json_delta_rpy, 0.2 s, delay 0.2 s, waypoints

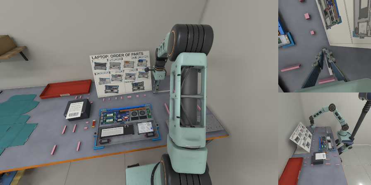R 580 -91 839, 0 0 -100, 100 0 0, 11. Base. Camera 2 123 1383, 71 -10 -69, -14 -99 0

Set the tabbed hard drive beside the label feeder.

{"arm": {"position": {"x": 0.0, "y": 0.0, "z": 15.0}, "rotation": {"roll": -0.1, "pitch": -0.3, "yaw": 0.0}}, "base": {"forward": -0.1, "left": 0.0, "turn_left": 0.0}}
